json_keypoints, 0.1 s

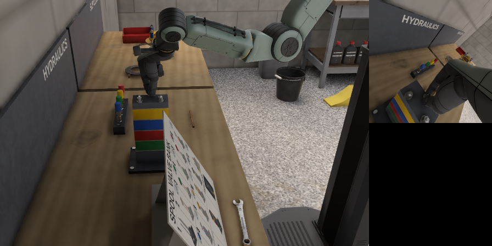R 691 32 257, 0 0 -100, 38 -92 0, 0, tips 20 42 148, 22 67 150, 8 54 76, -13 52 68. Base. Camera 675 1062 733, -8 -86 -50, -100 9 1
{"arm": {"points": [690.7, 31.1, 377.5, 687.2, 40.8, 257.5, 694.8, 22.4, 257.5], "thumb": [20.1, 42.5, 148.3], "index": [21.7, 67.2, 150.4], "middle": [8.4, 53.9, 75.8], "ring": [-13.4, 51.5, 67.7]}, "base": [0.0, 0.0, 0.000]}

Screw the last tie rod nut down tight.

{"arm": {"points": [690.5, 31.7, 374.4, 686.0, 41.6, 254.5, 693.7, 23.1, 254.3], "thumb": [28.2, 81.7, 129.4], "index": [29.7, 29.4, 130.0], "middle": [8.4, 53.8, 76.1], "ring": [-13.4, 51.5, 67.6]}, "base": [0.1, 0.0, 0.000]}
